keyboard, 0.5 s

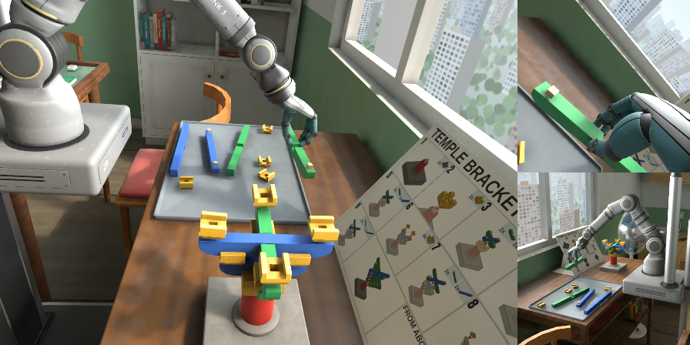R 118 347 737, 0 100 0, 100 0 7, 13, tips 12 25 105, 21 50 106, 6 52 105. Base. Camera 493, 5 51 86, 100 -10 0

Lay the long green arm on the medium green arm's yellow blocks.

> a7 r51 s105 x13
